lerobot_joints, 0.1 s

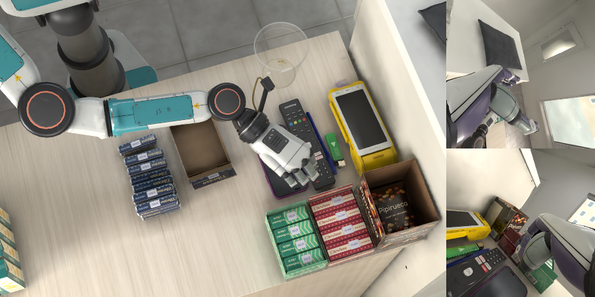R joints 63 -17 -93 64 -4 -49 86, 514 372 1069, 40 37 -84, 73 42 53, 0, tips 21 45 80, 18 50 119, 6 36 87, -9 32 78, -19 32 71. L joints 16 78 55 134 73 -103 145, 337 418 1544, 93 -34 -10, -26 -86 44, 93, tips 15 10 122, 21 -103 119, 4 -105 123, -13 -106 119, -28 -102 98. Torso joints 569. Camera 911 117 2430, -34 7 -94, 29 96 -3
{"right_j1.pos": 63.3, "right_j2.pos": -17.5, "right_j3.pos": -92.7, "right_j4.pos": 64.0, "right_j5.pos": -3.8, "right_j6.pos": -48.5, "right_j7.pos": 85.7, "right_grip.pos": 0, "right_thumb_x.pos": 21.5, "right_thumb_y.pos": 44.8, "right_thumb_z.pos": 80.0, "right_index_x.pos": 17.9, "right_index_y.pos": 49.6, "right_index_z.pos": 119.2, "right_middle_x.pos": 6.1, "right_middle_y.pos": 36.1, "right_middle_z.pos": 86.5, "right_ring_x.pos": -8.7, "right_ring_y.pos": 31.5, "right_ring_z.pos": 78.1, "right_little_x.pos": -19.4, "right_little_y.pos": 31.7, "right_little_z.pos": 71.0, "left_j1.pos": 16.2, "left_j2.pos": 78.0, "left_j3.pos": 54.9, "left_j4.pos": 133.9, "left_j5.pos": 73.4, "left_j6.pos": -103.4, "left_j7.pos": 145.1, "left_grip.pos": 100, "left_thumb_x.pos": 15.0, "left_thumb_y.pos": 9.7, "left_thumb_z.pos": 122.0, "left_index_x.pos": 21.3, "left_index_y.pos": -103.4, "left_index_z.pos": 119.0, "left_middle_x.pos": 4.0, "left_middle_y.pos": -104.9, "left_middle_z.pos": 122.9, "left_ring_x.pos": -12.6, "left_ring_y.pos": -105.6, "left_ring_z.pos": 119.4, "left_little_x.pos": -28.4, "left_little_y.pos": -101.5, "left_little_z.pos": 98.4, "t1.pos": 569.3}

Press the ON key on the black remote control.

{"right_j1.pos": 62.1, "right_j2.pos": -18.5, "right_j3.pos": -91.9, "right_j4.pos": 62.1, "right_j5.pos": -4.4, "right_j6.pos": -47.9, "right_j7.pos": 83.8, "right_grip.pos": 0, "right_thumb_x.pos": 20.9, "right_thumb_y.pos": 45.0, "right_thumb_z.pos": 79.8, "right_index_x.pos": 18.2, "right_index_y.pos": 49.8, "right_index_z.pos": 119.2, "right_middle_x.pos": 6.0, "right_middle_y.pos": 36.2, "right_middle_z.pos": 87.3, "right_ring_x.pos": -8.4, "right_ring_y.pos": 31.6, "right_ring_z.pos": 78.1, "right_little_x.pos": -18.4, "right_little_y.pos": 32.1, "right_little_z.pos": 70.7, "left_j1.pos": 16.2, "left_j2.pos": 77.9, "left_j3.pos": 54.9, "left_j4.pos": 133.9, "left_j5.pos": 73.3, "left_j6.pos": -103.4, "left_j7.pos": 145.0, "left_grip.pos": 100, "left_thumb_x.pos": 15.0, "left_thumb_y.pos": 9.7, "left_thumb_z.pos": 122.0, "left_index_x.pos": 21.3, "left_index_y.pos": -103.4, "left_index_z.pos": 119.0, "left_middle_x.pos": 4.0, "left_middle_y.pos": -104.9, "left_middle_z.pos": 122.9, "left_ring_x.pos": -12.6, "left_ring_y.pos": -105.6, "left_ring_z.pos": 119.4, "left_little_x.pos": -28.4, "left_little_y.pos": -101.5, "left_little_z.pos": 98.4, "t1.pos": 569.2}
